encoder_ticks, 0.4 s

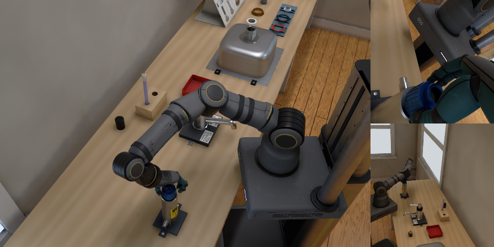R joints -163 -66 -105 72 -40 114 -141, 423 144 194, 0 0 -100, -96 -27 0, 46, tips 13 10 105, 18 68 106, 3 69 106. Torso joints 538. Base. Camera 397 707 1138, -2 -66 -75, -100 3 1
188,1293,856,2866,1587,3349,446,46,13,10,105,18,68,106,3,69,106,538,0,0,2048

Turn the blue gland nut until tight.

189,1294,855,2864,1593,3346,459,38,13,15,105,18,64,106,4,63,106,538,0,0,2048
